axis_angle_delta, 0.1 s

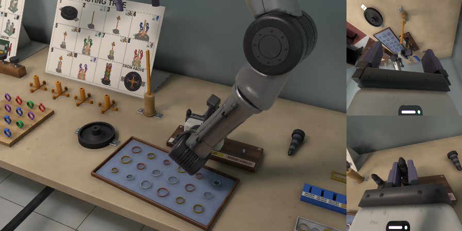R 117 -268 109, 99 -10 -6, -10 -100 0, 19. L 279 14 319, -20 -18 -96, 67 -74 0, 94. Base. Camera -669 -430 670, 77 27 -57, 34 -94 0

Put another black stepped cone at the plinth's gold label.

right position: -0.1 0.1 -1.6; rotation: -0.46 -0.89 -0.07 0.7; gripper: 0.0
left position: 0.0 -0.1 0.0; rotation: -0.71 -0.70 0.11 0.1
base: 0.0 0.0 0.0
